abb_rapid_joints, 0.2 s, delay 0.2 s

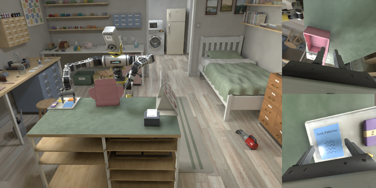R joints 79 65 -85 80 -98 71 -163, 524 -429 853, 24 -1 -97, -2 -100 0, 99. L joints 108 32 -105 64 -49 76 -57, 566 133 1021, 2 -50 -87, 99 10 -3, 30. Torso joints 358. Base. Camera 2218 257 1704, -91 0 -42, 2 100 -3
T_ROB_R: MoveAbsJ [79.1,65.0,-85.3,80.2,-97.9,70.7,-162.9], vmax, fine, tool0;
T_ROB_R: g_MoveTo 98.7;
T_ROB_L: MoveAbsJ [107.8,31.9,-105.1,63.6,-48.6,76.1,-56.7], vmax, fine, tool0;
T_ROB_L: g_MoveTo 29.8;
Set_torso [358.0];
Set_base [0.0,0.0,0.0];

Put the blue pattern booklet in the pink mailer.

T_ROB_R: MoveAbsJ [77.6,63.9,-85.6,78.5,-98.2,68.7,-163.2], vmax, fine, tool0;
Set_base [0.1,0.1,0.0];
